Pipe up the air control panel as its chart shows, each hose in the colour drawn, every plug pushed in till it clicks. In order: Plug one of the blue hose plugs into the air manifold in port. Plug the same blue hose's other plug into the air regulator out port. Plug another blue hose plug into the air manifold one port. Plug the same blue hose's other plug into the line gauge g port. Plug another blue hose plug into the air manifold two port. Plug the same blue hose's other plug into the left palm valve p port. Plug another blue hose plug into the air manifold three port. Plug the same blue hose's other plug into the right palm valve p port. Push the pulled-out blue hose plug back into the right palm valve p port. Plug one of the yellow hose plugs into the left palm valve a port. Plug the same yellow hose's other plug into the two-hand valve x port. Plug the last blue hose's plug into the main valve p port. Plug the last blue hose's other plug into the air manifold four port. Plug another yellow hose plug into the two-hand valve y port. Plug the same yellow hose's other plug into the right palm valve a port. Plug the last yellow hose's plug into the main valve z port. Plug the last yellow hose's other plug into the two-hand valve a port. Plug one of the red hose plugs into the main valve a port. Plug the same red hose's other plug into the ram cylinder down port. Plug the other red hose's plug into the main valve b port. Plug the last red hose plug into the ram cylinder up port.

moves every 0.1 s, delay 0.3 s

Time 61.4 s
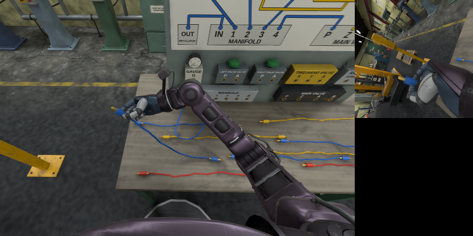C556 R458586310426501432442550564003t514527590i516548591m506538552r492536548l482535543e551607288 E502556

R479460499488490512500
R479460499488490512500
R480460499488490513500e469486509
R480459499488490513500e473481511
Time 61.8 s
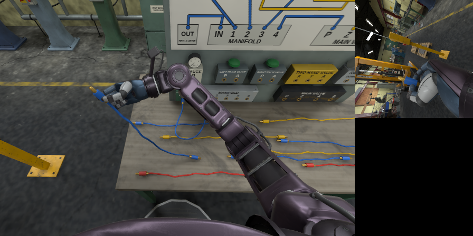C556 R450570310439477424425547546003t513527590i516548591m506538552r492536547l482535543e542601295 E502556

R480460500488490513500e475478512
R481463500488491512500e475480509
R487475500492494508500e483487505
hold
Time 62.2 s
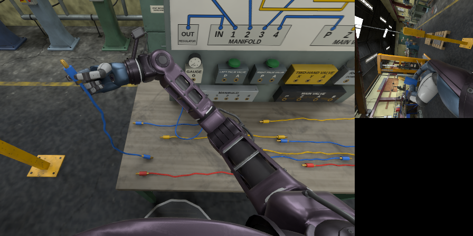C556 R443553310456455422412539527003t513527590i516548591m506538552r492536548l482535543e530595299 E502556

hold
hold
hold
hold
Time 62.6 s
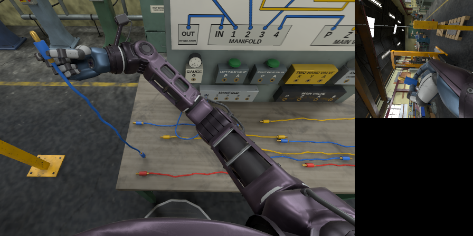C556 R438542311469442425406531515003t513527590i516548591m506538552r492536548l482535543e523589302 E502556

R499500498
hold
R499499498
hold
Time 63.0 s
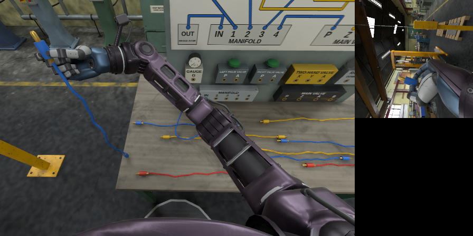C556 R438542311469442425406531515003t513527590i516548591m506538552r492536547l482535543e523590302 E502556

hold
hold
hold
R521502507496504496500e531501504
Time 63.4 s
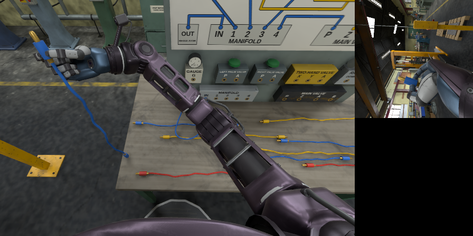C556 R438542310469442425406531515003t513527590i516548591m506538552r492536548l482535543e523590302 E502556

R542503514491509493500e557504504
R557504519488511491500e570504500
R558505519488511491500e564504494
R554510518488510490500e558505489
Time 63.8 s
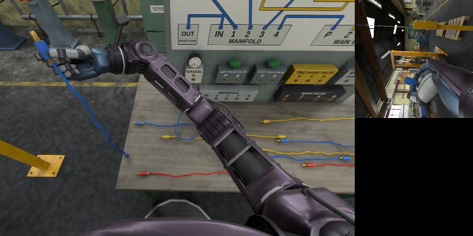C556 R440542311467442426407532516003t513527590i516548591m506538552r492536548l482535543e527590302 E502556

R551514517489510490500
R549518516489510490500
R549520516489511491500
R548523516489511491500
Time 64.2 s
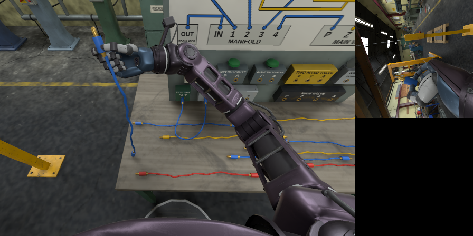C556 R462545320448436443415548524003t513527590i516548591m506538552r492536547l482535543e552592300 E502556

R546526515489510491500
R544529514488510490500
R543531513488510490500
R541533512489511490500
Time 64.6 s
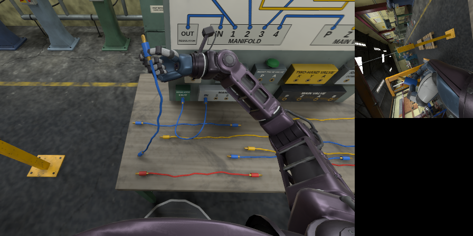C556 R481553327433437462426562527003t513527590i516548591m506538552r492536547l482535543e572592292 E502556

R540535511489511491500
R539536510489511491500
R537538510489510490500e522490478
R535541511489510490500e519490480
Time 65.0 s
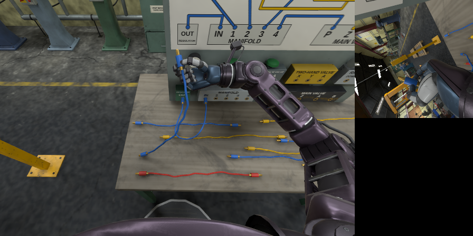C556 R499565334420442483440575526003t513527590i516548591m506538552r492536547l482535543e587590281 E502556

R533543510489511490500
R530545510488511490500
R527545509489511490500
R524547510488511490500
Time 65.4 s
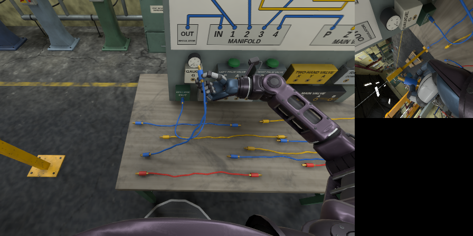C556 R514581339413452503453586521003t513527590i516548591m506538552r492536547l482535543e596587272 E502556

R522548510489511490500
R520549509489511491500
R518550509489510491500
R516550509489510491500
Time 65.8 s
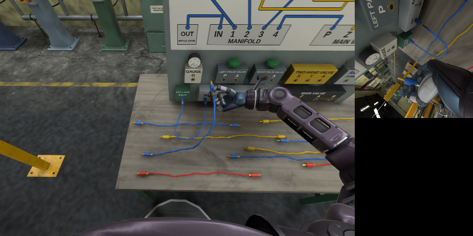C556 R526600343409466524468594513003t513527590i516548591m506538552r492536547l482535543e599586267 E502556

R515549510489511490500
R514547511489511490500
R514544513489510491500
R511536517491508493500e487504517
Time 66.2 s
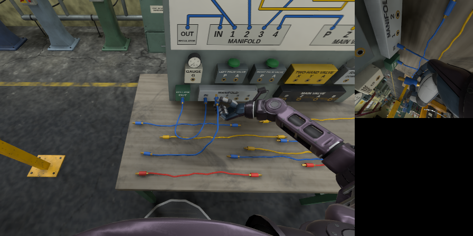C556 R534621348411482541480598502003t513527590i516548591m506538552r492536547l482535543e598588267 E502556

R507529521493507494500
R503520526495505495500
R500513526496504496500
R499506518
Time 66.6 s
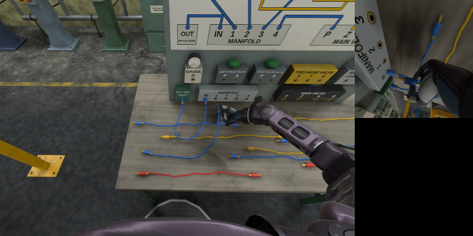C556 R540639354416498553491599489003t513527590i516548591m506538552r492536547l482535543e594591271 E502556

hold
hold
hold
hold
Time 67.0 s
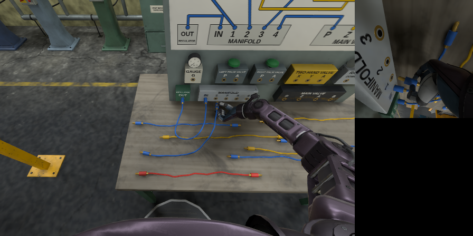C556 R541646363419505558495599484003t513527590i516548591m506538552r492536547l482535543e586592279 E502556

hold
R496499502
R493498505
R494499507
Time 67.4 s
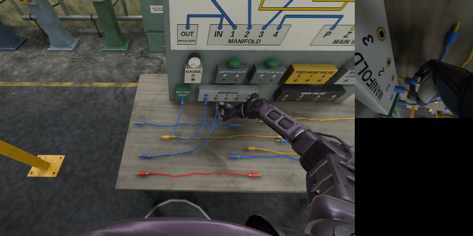C556 R541646363419505558495599484003t513527590i516548591m506538552r492536547l482535543e586592280 E502556

R497499507
R499499507
R499499507
hold
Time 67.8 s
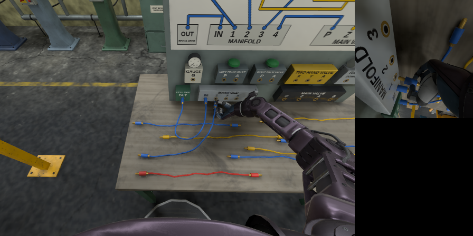C556 R540646366419505558495599484003t513527590i516548591m506538552r492536547l482535543e585592281 E502556

hold
R500499500
hold
hold
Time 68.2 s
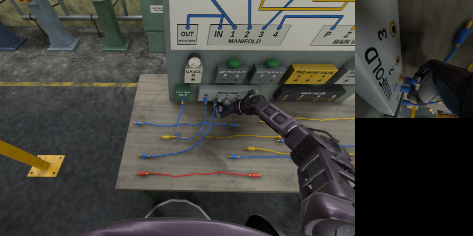C556 R539645368419505558495599484003t513527590i516548591m506538552r492536547l482535543e582593284 E502556

hold
R502499501
R505499502501500500500
R506499502
R506499503
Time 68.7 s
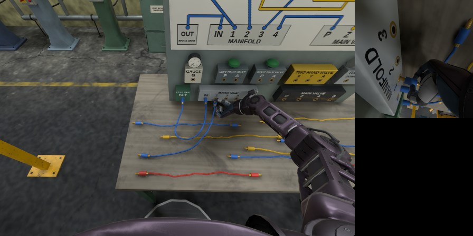C556 R540645368419505558495599484003t513527590i516548591m506538552r492536548l482535543e582593284 E502556

R505499505
R503499507
R502499509499501500500t506525483i506476481
R502499509498501500500
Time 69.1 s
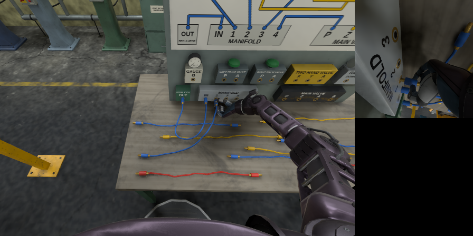C556 R542646368418505558495599485003t512527591i515548592m506538552r492536547l482535543e582593284 E502556

R502498510497500499500
R501498511497500499500
R501498512497501500500
R501499511497501500500
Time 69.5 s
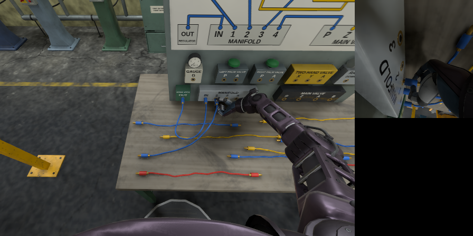C556 R542646371418506558495598483003t511528591i515549592m506538552r492536547l482535543e579593287 E502556

hold
hold
hold
R501499502504501500500
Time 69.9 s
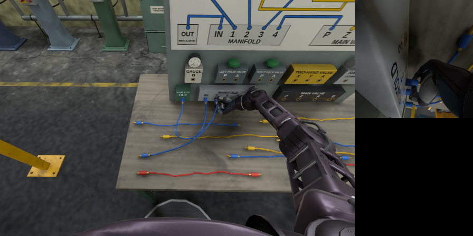C556 R542646373418509557495598479003t509528590i515549592m506538552r492536548l482535543e576592291 E502556

R501499496506501500500
R501499495505501500500
R501499495
hold
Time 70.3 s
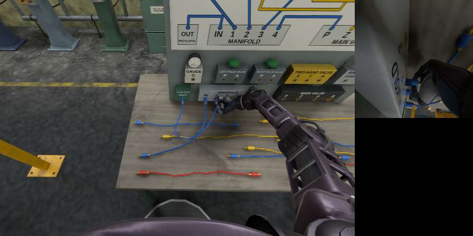C556 R542646372418508557495598480003t509528590i515549592m506538552r492536548l482535543e577592290 E502556

hold
Rt507526482i506475480
hold
hold
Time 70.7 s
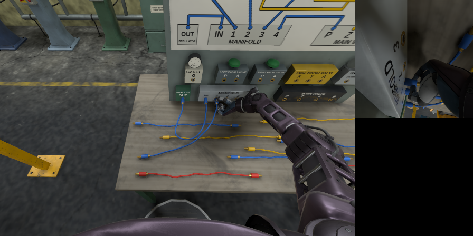C557 R542646370419506558495599484003t511527591i515548592m506538552r492536547l482535543e580593285 E502556

Rt506524485i505478483m500499501
Rt504513492i502490492m500499504r500498502l501499502
Rt503498499i499505498m500499506r500498507l501498505
Rt502491499i498512499m500498507r500499505l500499504
Rt502490500i499512500m500499506r500500504l500499503
Rm499500504r500500503
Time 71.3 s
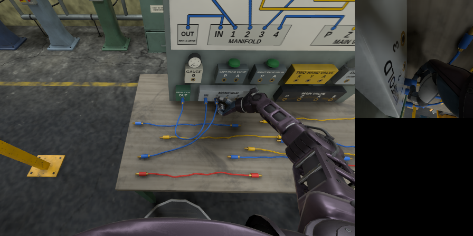C557 R542646370419506558495599484004t512527591i515549592m506537555r492535549l482534544e580593285 E502556

Rt500498500i500502500l500500501
Ri500499500m500501501l500500502
R505498495501499499500r500500501
R516497488r500500501
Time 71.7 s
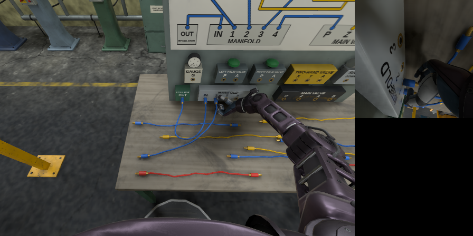C556 R542646370419506558495599484019t514517591i514562592m505536562r492534554l482533548e580593285 E502556

R520495482503497498500
R516491478506494495500
R509488476510491492500
R504486475512489490500
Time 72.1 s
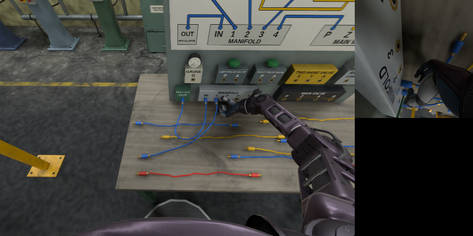C556 R547645367418506558496599485018t514518591i514560592m505537563r492534555l482533550e583592283 E502556

R500487475512488489500e523486481
R497489476512488489500
R494491478513488490500
R492493479513488490500
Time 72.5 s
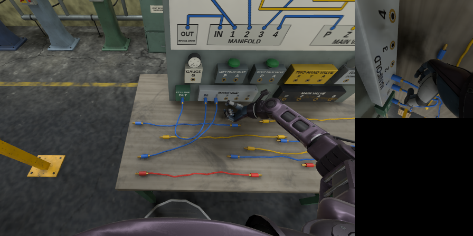C556 R550641358413508548509600499018t514518590i514560592m505537563r492534556l482533550e592589275 E502556

R490495481512488489500
R488498482512488489500
R486500482512488489500
R485501483512488490500
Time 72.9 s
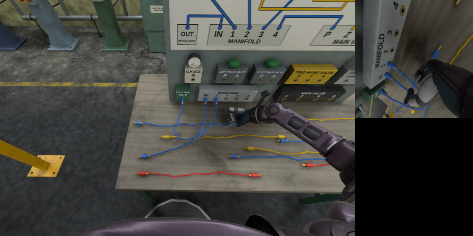C556 R548638349408515535522596518018t514518590i514560592m505537563r492534556l482533550e599585268 E502556

R484501483512488490500
R483501484513488490500
R483501484513488489500
R482501484512488489500
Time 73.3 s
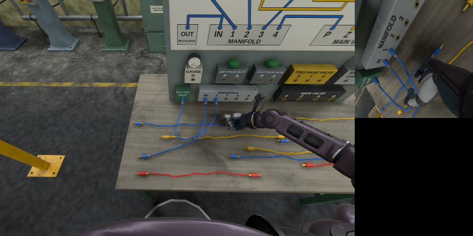C556 R542638342406524523531587538018t514518590i514560592m505537563r492534556l482533550e602583265 E502556

R482502485512488489500
R482502486512488490500
R481501487513488489500
R480501489513488489500
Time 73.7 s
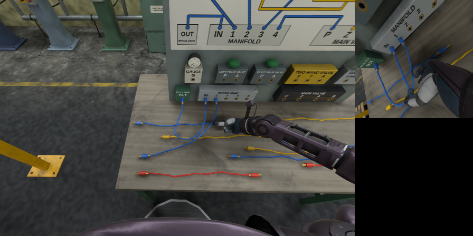C556 R536639335407535512536574558018t514518590i514560592m505537563r492534556l482533550e603582264 E502556

R479501491513488489500
R478501492512488490500
R477500494512489490500
R476501496512488489500
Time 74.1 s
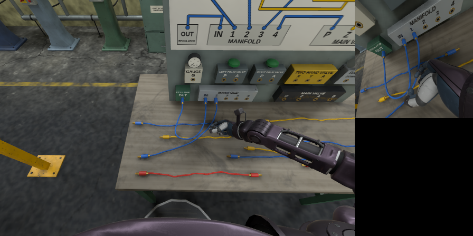C556 R529640330412547504534556575018t514518590i514560592m505537563r492534556l482533550e602584263 E502556

R477500497512488489500
R476500498513488489500
R476500498513489490500e489509509
R476501497512489489500
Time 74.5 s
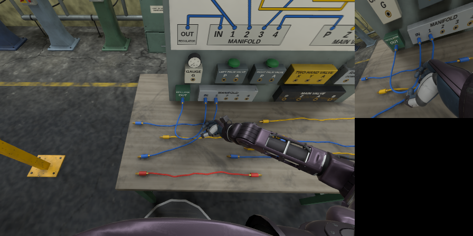C556 R520641328420559500528538588018t514518590i514560592m505537563r492534556l482533550e599589264 E502556

R476501497512488489500
R475500497513488489500
R476500498513488490500
R476501497512488489500
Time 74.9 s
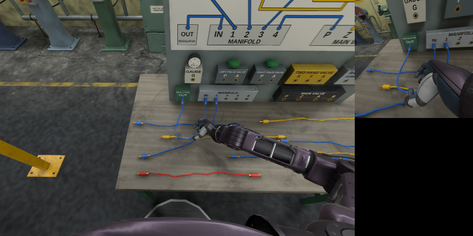C556 R512642327430571499517518597018t514518590i514560592m505537563r492534556l482533550e594593268 E502556

R481501498510491491500
R489500499
hold
R500499499500499500500
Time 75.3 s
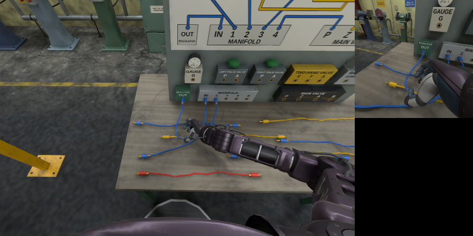C556 R503642326441581501502500600018t514518590i514560592m505537563r492534556l482533550e589597271 E502556

hold
R499500500500500500500
hold
hold
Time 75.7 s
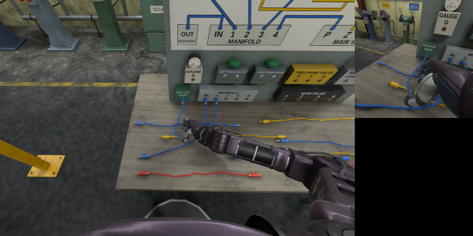C556 R501642326443582502499497600018t514518590i514560592m505537563r492534556l482533550e587598272 E502556

hold
hold
B497503500
B490513502
B481526503
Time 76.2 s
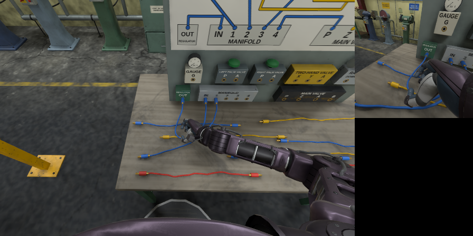C556 R501642326443582502499497600018t514518590i514560592m505537563r492534556l482533550e587598272 E502556

B473535504
B470539504
R499499498 B472536504
B480527503
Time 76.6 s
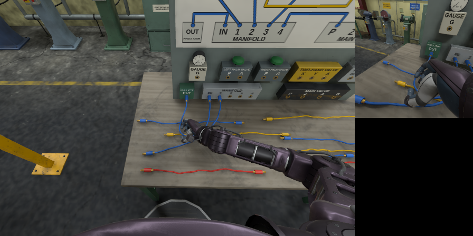C557 R500643326442582502499497600018t514518590i514560592m505537563r492534556l482533550e587598273 E502556

B490513502
hold
hold
hold
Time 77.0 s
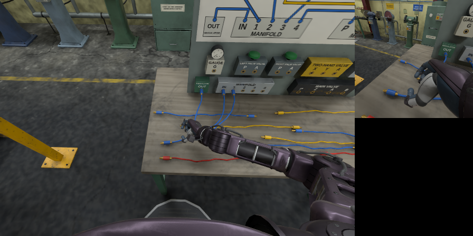C556 R502642327443582502499497600018t514518590i514560592m505537563r492534556l482533550e590598274 E502556

hold
hold
hold
hold
